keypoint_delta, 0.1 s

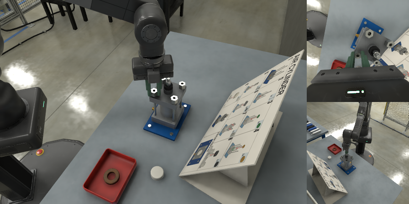R -19 498 476, 0 100 0, 100 0 9, 18. Base. Camera 660, -3 76 65, 100 4 0

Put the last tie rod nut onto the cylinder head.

R500502500520499513481499490 B500500500
